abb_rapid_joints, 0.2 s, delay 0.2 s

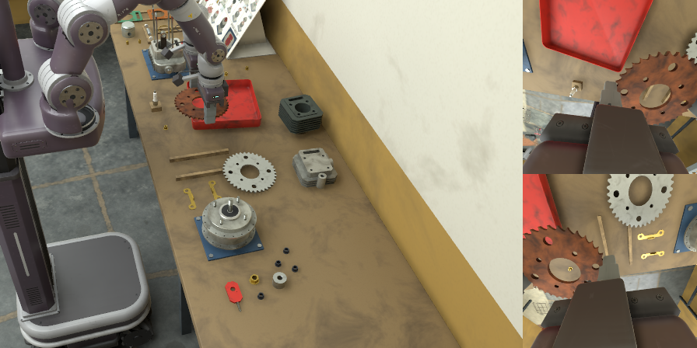R joints -10 22 28 99 -2 31 11, 429 -124 156, -1 -2 -100, 1 -100 2, 0. L joints -23 25 27 93 -3 35 25, 429 45 155, 0 2 -100, 0 -100 -2, 0. Torso joints 798. Base. Camera 61 -1373 1199, 29 66 -69, 94 -32 9
T_ROB_R: MoveAbsJ [-10.2,22.1,27.9,98.9,-1.8,31.4,11.3], vmax, fine, tool0;
T_ROB_R: g_MoveTo 0.0;
T_ROB_L: MoveAbsJ [-22.8,25.1,27.5,93.0,-2.7,34.9,25.0], vmax, fine, tool0;
T_ROB_L: g_MoveTo 0.0;
Set_torso [798.1];
Set_base [0.0,0.0,0.0];

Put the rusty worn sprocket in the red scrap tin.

T_ROB_R: MoveAbsJ [-10.6,21.9,27.7,98.8,0.4,31.3,9.9], vmax, fine, tool0;
T_ROB_L: MoveAbsJ [-22.7,24.8,27.4,93.1,-0.6,34.2,23.2], vmax, fine, tool0;
Set_base [-0.1,2.9,0.0];
